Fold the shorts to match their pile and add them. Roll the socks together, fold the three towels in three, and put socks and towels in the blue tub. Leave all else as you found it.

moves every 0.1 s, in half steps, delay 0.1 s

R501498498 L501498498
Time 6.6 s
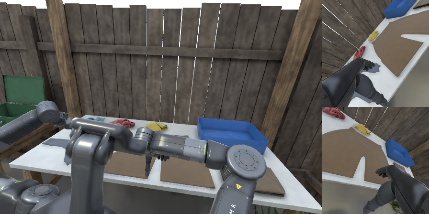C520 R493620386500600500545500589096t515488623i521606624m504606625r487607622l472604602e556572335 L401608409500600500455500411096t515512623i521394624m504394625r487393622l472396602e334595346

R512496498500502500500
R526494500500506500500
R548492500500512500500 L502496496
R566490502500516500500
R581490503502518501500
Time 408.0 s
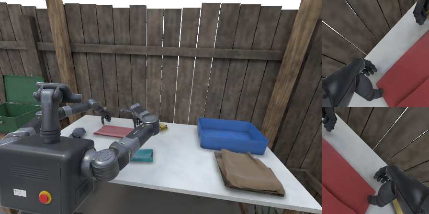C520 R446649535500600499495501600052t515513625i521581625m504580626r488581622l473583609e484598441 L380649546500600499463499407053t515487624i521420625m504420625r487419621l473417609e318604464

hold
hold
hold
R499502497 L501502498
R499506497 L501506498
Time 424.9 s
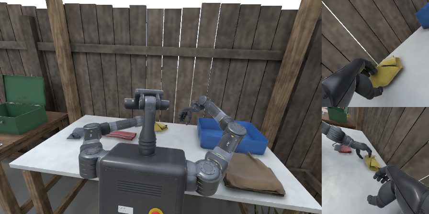C520 R543619501473595484438496578052t515513624i521580625m504581626r487581622l472583609e595596420 L482649531519587546468550419044t515482624i521423625m504423625r487423621l472421610e398619446

R506494490496500505500e502496496 L503516508
hold
hold
R499500497
hold
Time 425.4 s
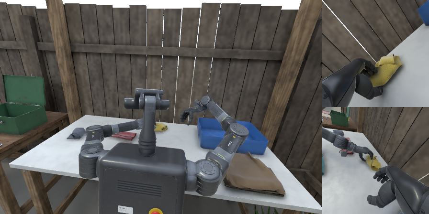C520 R544619499471594481438496578052t515513624i521580625m504581626r487581622l472583609e596596419 L482652533518587547469550419044t515482624i521423625m504423625r487423621l472421610e400620446

hold
Li501501500
Lt500497500i500503500m500502500r500503500l500502500
L500498500t500495500i500505500m500505500r500505500l500504500
L500500500t500495500
Lt500495500i500504500m500504500r500505500l500504500
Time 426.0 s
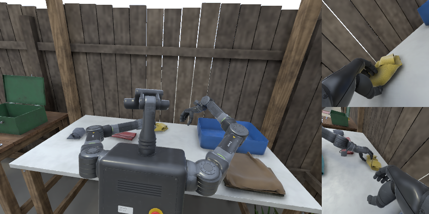C520 R544619499471594481438496578052t515513624i521580625m504581626r487581622l472583609e596596419 L482652533518587547469550419036t515479624i521427625m504427625r487427621l472425610e400620446

L498500499t500496500i500504500m500504500r500505500l500504500
L500500500t500496500i500504500m500504500r500505500l501505500
Lt500496500i500504500m500504500r500505500l501505500
L501500498t500496500i500504500m500504500r500505500l500505500
L498500499t500495500i500505500m500504500r500505500l500505500
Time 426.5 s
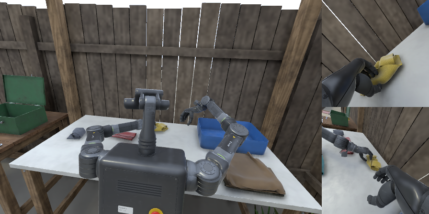C520 R544619499471594481438496578052t515513624i521580625m504581626r487581622l472583609e596596419 L483653533518587547469550419025t515473625i521433625m504433625r487435621l473432610e400620446

L500502500t500495500i500505500m500504500r500505500l500505500
Lt499495500i500505500m500504500r500505500l500506500
L501502498t499495500i500505500m500504500r500505500l500506500
Lt500495500i500505500m500504500r500505500l500506500
L500500500t500495500i500505500m500505500r500505500l500506500
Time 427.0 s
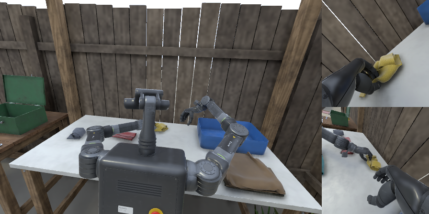C520 R544619499471594481438496578052t515513624i521580625m504581626r487581622l472583609e596596419 L483654534518587547469550419011t515466625i521440626m504439625r487442622l472441610e400621446

L500500500t500494500i500506500m500505500r500505500l500506500
L500502500t500494500i500506500m500505500r500506500l500506500
Lt500493499i500507499m500505500r500506500l500506500
Lt500490499i500509499m500506500r500507499l501505499
Lt500495499i500506499m500506500
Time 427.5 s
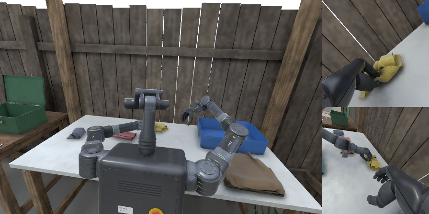C520 R544619499471594481438496578052t515513624i521580625m504581626r487581622l472583609e596596419 L483654534518586547469550419005t514464626i521444627m504445626r487448623l472450610e401621447

Li500504499m500507499r501505499
Lm500508499
Lt502481494i499510496m500505497
Lt503470489i498516494m501507495
Lt504462484i498520492m501509494
hold
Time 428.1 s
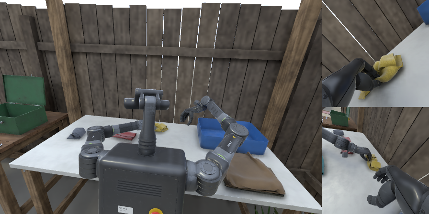C520 R544619499471594481438496578052t515513624i521580625m504581626r487581622l472583609e596596419 L483654534518586547468550420002t514463626i520446627m504447627r487451623l473451609e401621447

Lr501506497
hold
hold
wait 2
L498492499500502500500
L500478500
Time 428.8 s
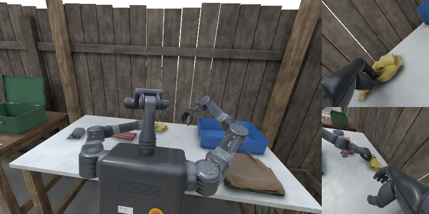C520 R544619499471594481438496578052t515513624i521580625m504581626r487581622l472583609e596596419 L483654534518586547468550420001t513462626i518446627m504447627r487452622l473451609e401621447

L503460503500504500500
L506446502500508500500
L507438503500510500500
L506432502500510500500
L506432500500510500500
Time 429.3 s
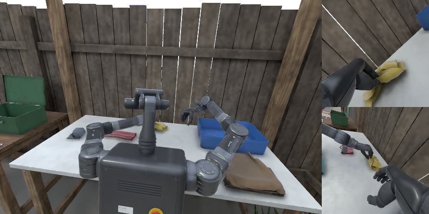C520 R544619499471594481438496578052t515513624i521580625m504581626r487581622l472583609e596596419 L484643535521587546463550421001t513462626i518446627m504447627r488456620l473451609e401613448

L505432498501510498500e500454504
L505432498501510498500
L503430497503512499500
L504430495503512499500
L502430494503512499500
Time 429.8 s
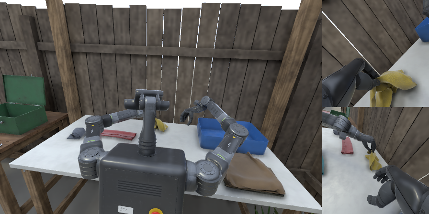C520 R544619499471594481438496578052t515513624i521580625m504581626r487581622l472583609e596596419 L486628535525586544457551425001t514462626i518446627m504447627r488457620l473451609e400604448

L504430495501512498500
L505430493501512498500
L505432493503512499500
L504432491503512499500e507472499
L501432492503512497500e507472499
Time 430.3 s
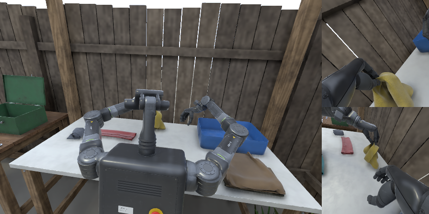C520 R544619499471594481438496578052t515513624i521580625m504581626r487581622l472583609e596596419 L487611534530585543450552431001t514462626i518445627m504447627r488457620l473451609e400596447

L502434490503514497500e507476499
L504436491501514498500
L505438489501512498500
L504434486503512497500
L503434482503514497500
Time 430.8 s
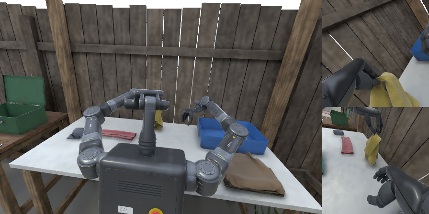C520 R544619499471594481438496578052t515513624i521580625m504581626r487581622l472583609e596596419 L489595532536584540444554438001t514462626i518445627m504447627r488457620l473451609e402590447

L504432476503514497500
L502430470503514497500
L501432466502514496500
L501432461502516496500e504478495
L501436457502516496500
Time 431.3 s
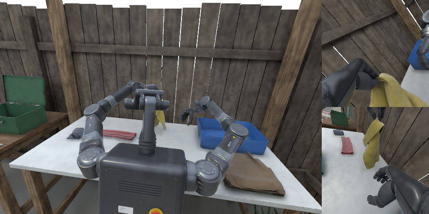C520 R544619499471594481438496578052t515513624i521580625m504581626r487581622l472583609e596596419 L490578526543582538438557446001t514462626i518445627m504447627r488457620l473451609e404586446

L500440454503514497500
L500448452503514497500
L500456452503514497500
L501466451502514496500
L501474451501514498500
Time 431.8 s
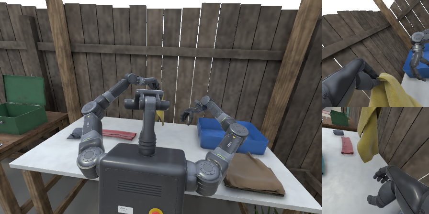C520 R544619499471594481438496578052t515513624i521580625m504581626r487581622l472583609e596596419 L491563514551580533433561457001t515461626i518445627m504447627r488457620l473451609e401582444

L500480448503512499500
L499484445504512502500
L499486439503512503500e480496490
L500486437503512503500e479490487
L497488434503510503500
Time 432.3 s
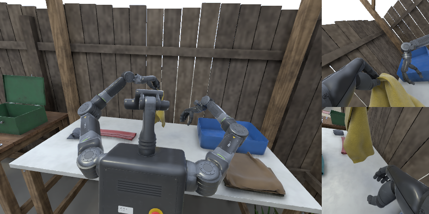C520 R544619499471594481438496578052t515513624i521580625m504581626r487581622l472583609e596596419 L491559501553579529428561466001t515461626i518445627m504447627r488457620l473451609e396581442

L499492430503510503500
L498492432502510505500
L499492435502510505500
L499494445501508503500
L498496458502506501500
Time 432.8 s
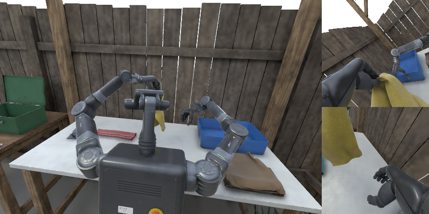C520 R544619499471594481438496578052t515513624i521580625m504581626r487581622l472583609e596596419 L491558484553580527424559473000t515461626i518445627m504447627r488457620l473451609e391581439

L498498478500504500500
Li501521491
hold
L499498497
hold
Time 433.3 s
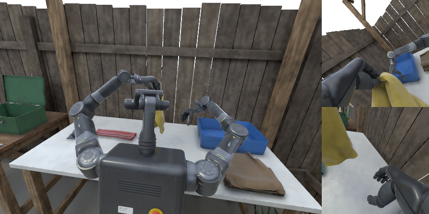C520 R544619499471594481438496578052t515513624i521580625m504581626r487581622l472583609e596596419 L491558481553580526423559475000t517461626i523445627m504446627r488457620l473451609e390581438

hold
hold
hold
hold
hold
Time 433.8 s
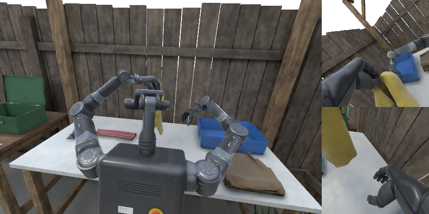C520 R544619499471594481438496578052t515513624i521580625m504581626r487581622l472583609e596596419 L491558480553580526423559475000t517461626i523445627m504446627r488457620l473451609e390581438

hold
hold
hold
hold
hold
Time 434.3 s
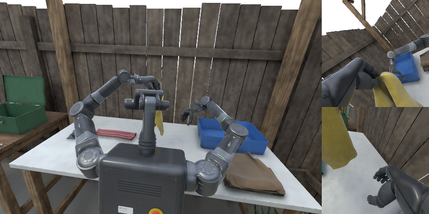C520 R544619499471594481438496578052t515513624i521580625m504581626r487581622l472583609e596596419 L491558480553580526423559475000t517461626i523445627m504446627r488457620l473451609e390581438

hold
hold
hold
hold
hold
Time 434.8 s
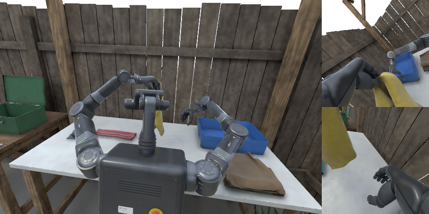C520 R544619499471594481438496578052t515513624i521580625m504581626r487581622l472583609e596596419 L491558480553580526423559475000t517461626i523445627m504446627r488457620l473451609e390581438

hold
hold
hold
hold
hold
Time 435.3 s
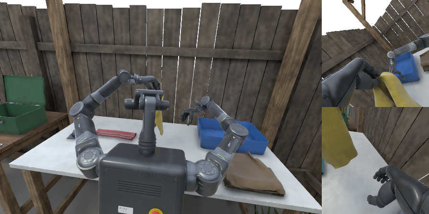C520 R544619499471594481438496578052t515513624i521580625m504581626r487581622l472583609e596596419 L491558480553580526423559475000t517461626i523445627m504446627r488457620l473451609e390581438

hold
hold
hold
hold
hold
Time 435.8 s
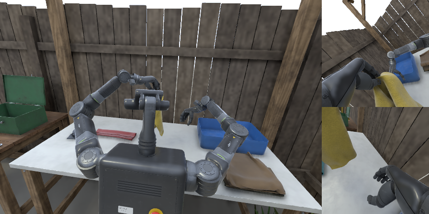C520 R544619499471594481438496578052t515513624i521580625m504581626r487581622l472583609e596596419 L491558480553580526423559475000t517461626i523445627m504446627r488457620l473451609e390581438

hold
hold
hold
hold
hold
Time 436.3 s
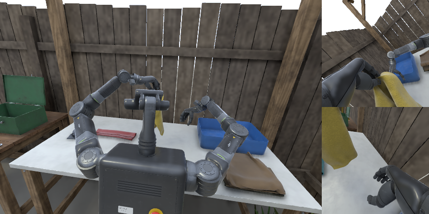C520 R544619499471594481438496578052t515513624i521580625m504581626r487581622l472583609e596596419 L491558480553580526423559475000t517461626i523445627m504446627r488457620l473451609e390581438

hold
hold
hold
hold
hold
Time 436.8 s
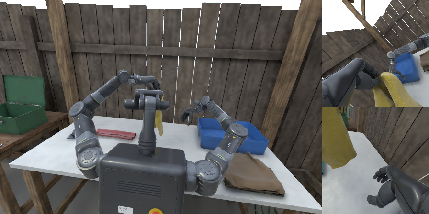C520 R544619499471594481438496578052t515513624i521580625m504581626r487581622l472583609e596596419 L491558480553580526423559475000t517461626i523445627m504446627r488457620l473451609e390581438

hold
hold
hold
hold
hold
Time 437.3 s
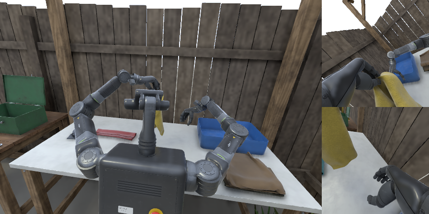C520 R544619499471594481438496578052t515513624i521580625m504581626r487581622l472583609e596596419 L491558480553580526423559475000t517461626i523445627m504446627r488457620l473451609e390581438

R496498494497498501500 L500496496502504501500
R492500492494496504500 L500494494504506502500
R489502489492494508500 L501494492504508500500
R488504488490494509500 L502494490504512500500
R485504485487494510500 L503492488504514500500
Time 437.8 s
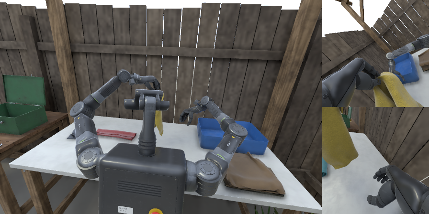C520 R543619498469592477436497577052t515513624i521580625m504581626r487581622l472583609e595597420 L491557480554580526422559479000t517461626i523445627m504446627r488457620l473451609e391581439

R483506484487492510500 L504490486504516500500
R484506482486492512500 L504490486504516500500
R484504482486492512500 L503492488506516500500
R482504482486492512500 L503492488506514500500e510502506
R482506482486492512500 L501492487506514500500e510502506
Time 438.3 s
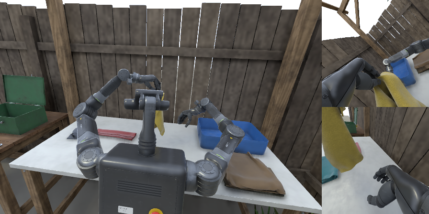C520 R538621494462585464431500572052t515513624i521580625m504581626r487581622l472583609e593600422 L492555477557579522420560493000t518461626i523445627m504446627r488457620l473451609e394583441

R484506482486492512500 L502490486504516500500e512504507
R483508484486490512500 L504490486505516498500e512502507
R483504484486490512500 L505490489505516498500e514504508
R482508482485492511500 L503492488506514500500
R482506482486492512500 L503492488506514500500i496521491
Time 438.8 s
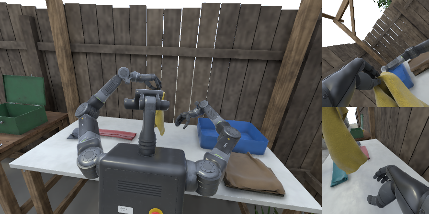C520 R534623490457577452426501567052t515513624i521580625m504581626r487581622l472583609e590603424 L493554474560578518421560505000t518461626i523445627m504446627r488457620l473451609e396583442

R482506482486492514500 L504490486506516500500
R483506484486492512500 L504492486504516500500
R483506484486492512500 L501490487504516500500
R483506484486492512500 L503492488506514500500
R485504483487492510500 L502492490506512500500
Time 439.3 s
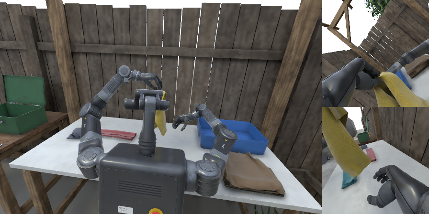C520 R529624485453564439421500561052t515513624i521580625m504581626r487581622l472583609e587609426 L494552471562577513422560520000t518461626i522445627m504446627r488457620l473451609e401584445

R486504486491494507500 L502494490504510500500
R491502490493496506500 L501494492502508501500
R494502493
L500496496500502500500
hold
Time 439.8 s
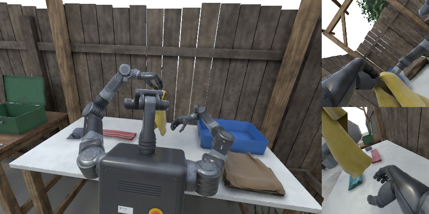C520 R527626483453557433419500558052t515513624i521580625m504581626r487581622l472583609e586611427 L494551470563577511423559527000t518461626i522445627m504446627r488457620l473451609e403584445

hold
hold
hold
hold
hold
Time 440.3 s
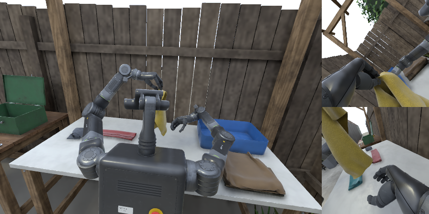C520 R527626483452557433419500558052t515513624i521580625m504581626r487581622l472583609e586611427 L494551470563577510424559527000t518461626i522445627m504446627r488457620l473451609e403584445

hold
hold
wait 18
R502496496499504502500t500503500i500499500m500499499r500497500l500497500 L497498501500496500500
R502496496499508502500t501509499i500496499m500497499e515496491 L496496505498494499500
R504496495499514502500t500503500i500499500m500499500 L494496510498490499500
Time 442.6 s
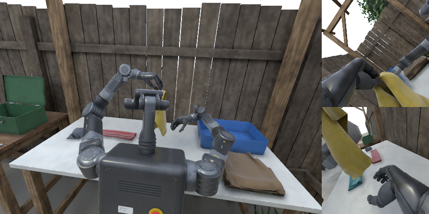C520 R527625483450557434420500560048t515516624i521579625m504579625r487578622l472580609e587611426 L494551471563577511423559525000t518461626i522445627m504446627r488457620l473451609e402584445

R504494495497518501500t500508500i500496500m500498500 L492496514496486498500
R506496496497522503500t500497501i500500501 L491496516496484498500
R506496496498524504500 L491494516494482498500
R506496496498524504500i500501500 L488496519494482498500
R504494495497524503500t500498500 L488494519494482498500
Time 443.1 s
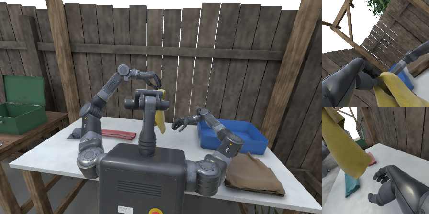C520 R528625483439555443431499572045t515517625i521577626m504578625r487578622l472580609e595612421 L492550475562577516422561513000t517461626i522445627m504446627r488457620l473451609e400583444

R502496494497524503500 L489496517496482498500
R502498494498524504500 L490494518496482498500e485490489
R502498494498524504500 L490496518494482498500
R502498494497524503500 L490494520494482498500
R502498494497524503500 L488496519494482498500
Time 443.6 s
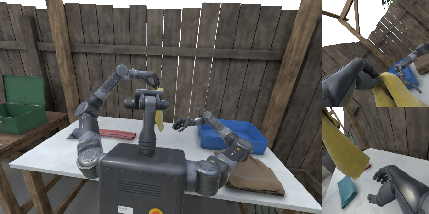C520 R528624482427552455447499585046t515516625i521577625m504578625r487578622l472580609e603613412 L490550480561577522422562498000t517461626i522445627m504446627r488457620l473451609e396582442

R502498496498524504500 L488494519494480498500
R499498497498522504500 L489496517494480498500
R497498497498522504500 L490494518496482498500
R494498498500524504500e516492476 L490496518496482498500
R493498501500524504500 L490494520494482498500
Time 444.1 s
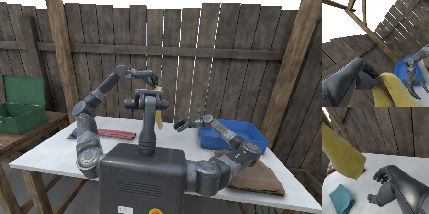C520 R528624483417548472468500595046t515516625i521577625m504577625r487578622l472580609e610613403 L487549487557577529425563481000t517461626i522445627m504446627r488457620l473451609e393580439

R490498504500524504500 L489496517494482498500
R489502506498524504500 L488496519494482498500
R485502509498524504500 L490494520494482498500
R485500511498524504500 L490494520494482500500
R481500509500524504500 L490494518496482500500
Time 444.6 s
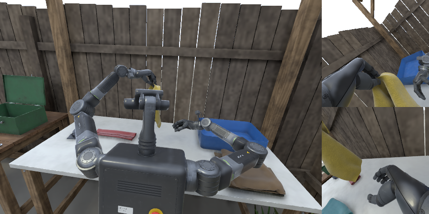C520 R525625485412545488486500599046t515516625i521577625m504577625r487578622l472580609e612611400 L485548492554577533430563467000t516461626i522445627m504446627r488457620l473451609e392578438

R480500511500524504500 L490496518496482498500
R480502511500522504500 L491494516496482498500
R480500511500520504500e494454510 L491496516494484498500
R484502508498516504500e491446511 L493496512496486498500e500486494
R489498506499512502500e489450511 L494496508498490499500
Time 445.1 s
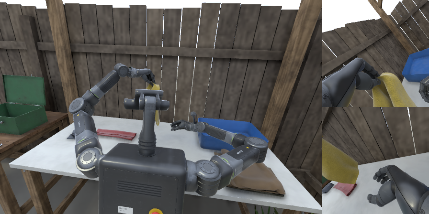C520 R520626489409541505505500600046t515516625i521577625m504577625r487578622l472580609e612604401 L482548497550578537436562455000t516461626i522445627m504446627r488457620l473451609e392575436

hold
R497498497500502500500 L498498499
R499500497
hold
hold
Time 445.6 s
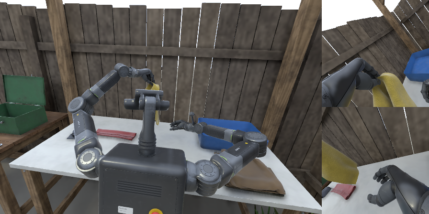C520 R519626490409541508509500600046t515516625i521577625m504577625r487578622l472580609e610597402 L482548498549579538438562452000t516461626i522445627m504446627r488457620l473451609e391574436

hold
hold
L498496495
hold
hold
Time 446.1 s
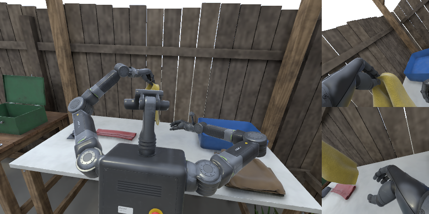C520 R519626490409541508509500600046t515516625i521577625m504577625r487578622l472580609e610597402 L482548498549579538438562452000t516461626i522445627m504446627r488457620l473451609e391574435

hold
hold
hold
hold
hold
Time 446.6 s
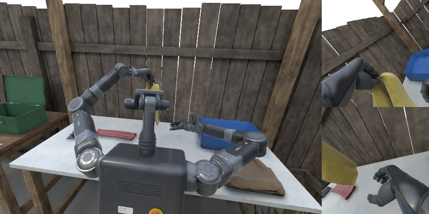C520 R519626490409541508509500600046t515516625i521577625m504577625r487578622l472580609e610597402 L482548498549579538438562452000t516461626i522445627m504446627r488457620l473451609e391574435

hold
hold
hold
hold
hold
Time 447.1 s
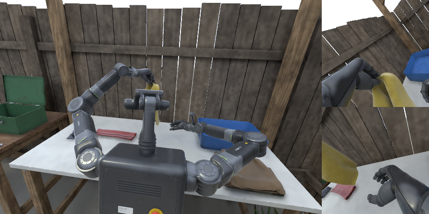C520 R519626490409541508509500600046t515516625i521577625m504577625r487578622l472580609e610597402 L482548498549579538438562452000t516461626i522445627m504446627r488457620l473451609e391574435

hold
hold
hold
hold
hold
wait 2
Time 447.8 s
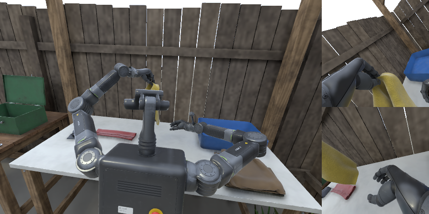C520 R519626490409541508509500600046t515516625i521577625m504577625r487578622l472580609e610597402 L482548498549579538438562452000t516461626i522445627m504446627r488457620l473451609e391574435

hold
hold
hold
hold
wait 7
R496498498500506500500e494480504 L500498496498496499500
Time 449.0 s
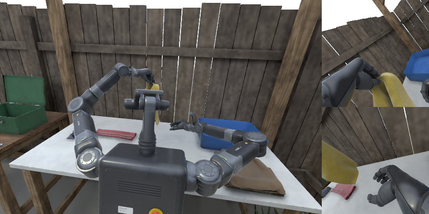C520 R519626490409541508509500600046t515516625i521577625m504577625r487578622l472580609e610597402 L482548498549579538438562452000t516461626i522445627m504446627r488457620l473451609e391574435

R493496497500510500500e492466503 L500498496498492499500
R484492491500510500500e499500502 L500496496500488500500
R485492489499512502500e509558499 L499498497502486501500
R490494494501516503500e508578501 L502498496502484501500
R491490496502522501500 L502496496500482500500
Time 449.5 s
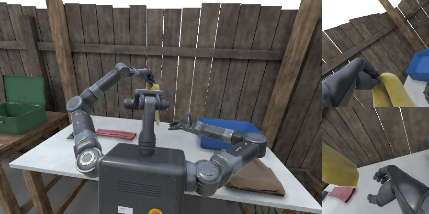C520 R517625489410541516518501598046t515516625i521577625m504577625r487578622l472580609e611598402 L482548497545579542442562447000t516461626i522445627m504446627r488457620l473451609e391572434

R484488496502524501500 L500498496500478500500
R481486494502526501500 L500498496500476500500
R479488493501526503500 L500498496500476500500
R479488493501528503500 L502496496500476500500
R481490494501526503500 L502498496500476500500
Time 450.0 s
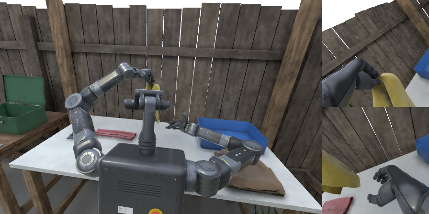C520 R513622489416539537541500591046t515516625i521577625m504577625r487578622l472580609e608612406 L482548497536579550455562436000t516461626i522445627m504446627r488457620l473451609e391567431

R481488494502526501500 L502498494500476500500
R480488492500526500500 L502498494502476501500
R478488491500526500500 L502496496501476503500
R479488493499526502500e463498541 L502498496499476502500e521474491
R481490494501524503500e462496540 L502496496500476500500
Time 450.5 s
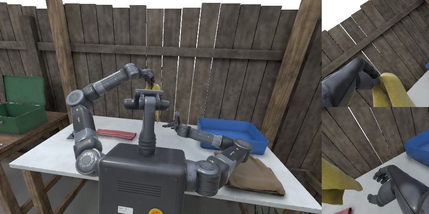C520 R509620489425539554558500581046t515516625i521577625m504577625r487578622l472580609e603614413 L482548497525579556467562428000t515461626i522445627m504446627r488457620l473451609e394562430

R483490495502522501500 L502498496500478500500
R485492494500518500500 L502498496500482500500
R489492495500514500500 L501496498500488500500
R493494497
L499498497500498500500
